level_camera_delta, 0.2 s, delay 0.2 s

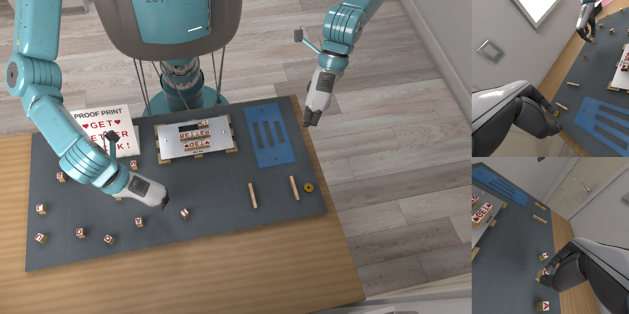R -157 791 252, -3 100 0, 95 3 -30, 2, tips 15 35 124, 16 60 125, 7 44 65. L 209 691 442, 0 100 0, 22 0 98, 11, tips 15 -28 125, 15 -65 126, 6 -43 74. Base. Camera 876, 4 90 43, 100 -5 0

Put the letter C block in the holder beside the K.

R527500581501421504499t501513496i501488496m500501498 L500500500t500500500i500500500m500500500
